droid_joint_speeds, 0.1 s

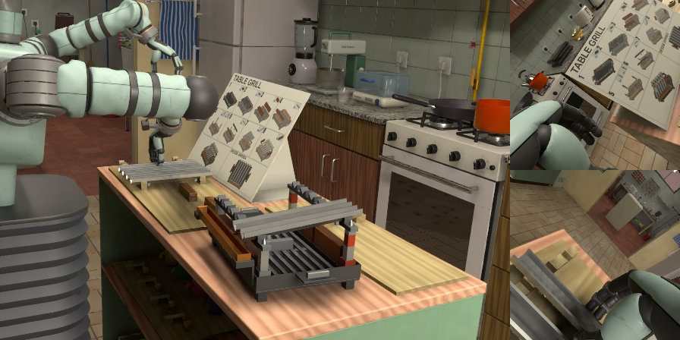R joints 91 22 -83 88 -103 50 160, 411 146 918, -1 -1 -100, 0 100 -1, 24, tips 12 21 104, 18 58 105, 3 57 105. L joints 50 85 -18 99 120 -90 28, 509 371 1117, 0 -1 -100, -90 44 0, 40, tips 13 -13 104, 18 -65 105, 3 -66 105. Torso joints 250. Base. Camera -73 -1350 1340, 44 86 -27, 89 -45 4

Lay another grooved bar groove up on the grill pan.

[0.00, 0.00, 0.00, 0.00, 0.00, 0.00, 0.00, 0.81, 0.001, 0.042, -0.020, 0.000, -0.022, -0.010, 0.000, -0.013, -0.010, 0.00, 0.00, 0.00, 0.00, 0.00, 0.00, 0.00, 0.51, 0.000, 0.000, 0.000, 0.000, 0.000, 0.000, 0.000, 0.000, 0.000, 0.000, 0.000, 0.000, 0.00]
